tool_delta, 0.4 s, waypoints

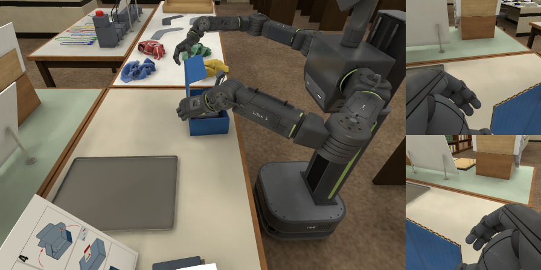R -86 454 1054, 7 76 -64, -99 0 -12, 26, tips 13 20 105, 18 59 105, 4 59 105, -10 59 102, -23 61 92. L -38 453 664, -7 76 64, 99 0 12, 26, tips 13 -20 104, 18 -59 105, 3 -58 105, -10 -59 102, -23 -61 91. Base. Camera 642, 1 65 76, 100 -1 0

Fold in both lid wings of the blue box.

R517499514500500500499t500500500r500501499l500500500 L526500523500500500501t500501500m500500500l500500500 B500500500
